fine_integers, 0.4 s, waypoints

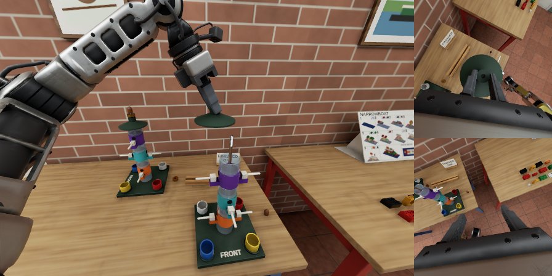R 342 -267 437, 53 20 -82, 35 -94 0, 79. L 457 161 419, 32 -34 -88, -73 -69 0, 27. Base. Camera 125 36 499, 83 36 -43, 40 -92 0
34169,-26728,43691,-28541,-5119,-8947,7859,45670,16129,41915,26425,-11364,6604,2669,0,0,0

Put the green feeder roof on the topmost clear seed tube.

34154,-26731,43696,-28540,-5122,-8950,7859,42576,10765,41096,26449,-11418,6699,1007,-6,-4,3
